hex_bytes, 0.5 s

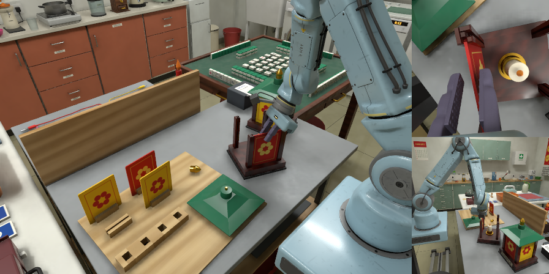R 173 511 698, -48 87 -16, -31 0 95, 20. Base. Camera 665, -1 60 80, 100 2 0

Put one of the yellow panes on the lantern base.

BEA7E36B886780274AB8E800800800
